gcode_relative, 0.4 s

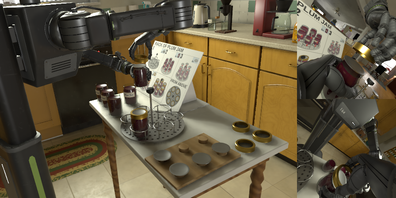R 468 -70 260, 0 15 -99, -76 64 10, 60, tips 12 4 105, 18 76 105, 4 78 105, -10 74 103, -24 73 91. L 463 -65 177, -63 -76 -18, -76 64 -3, 53, tips 12 -4 104, 17 -69 105, 4 -70 105, -11 -73 102, -23 -74 91. Base. Camera -354 -848 532, 68 62 -39, 65 -75 -7

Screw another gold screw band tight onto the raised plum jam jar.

T1 G91 G1 X-0.2 Y0.2 Z-0.9 A0.0 B0.1 C0.2 S45.2
T2 G91 G1 X-0.2 Y-0.6 Z0.0 A0.0 B0.0 C0.0 S38.3
